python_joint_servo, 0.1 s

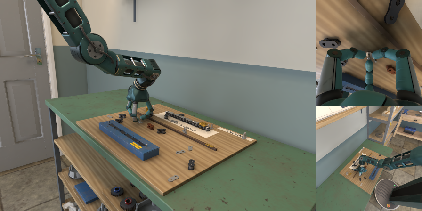R joints -4 25 55 40 -87 78, 493 100 20, 0 0 -100, 19 -98 0, 18, tips 0 -18 136, 15 9 137, -15 9 137. Torso joints 811. Base. Camera -4 -648 368, 60 74 -30, 78 -62 3
arm.servo_j([-0.072, 0.437, 0.959, 0.692, -1.513, 1.364])
arm.gripper.move(0.018)
arm.move_thumb(0.000, -0.018, 0.136)
arm.move_index(0.015, 0.009, 0.137)
arm.move_middle(-0.015, 0.009, 0.137)
torso.move(0.811)
base.move(0.000, 0.000, 0.000)

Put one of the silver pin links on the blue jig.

arm.servo_j([-0.071, 0.425, 1.010, 0.691, -1.544, 1.389])
arm.move_middle(-0.015, 0.008, 0.137)
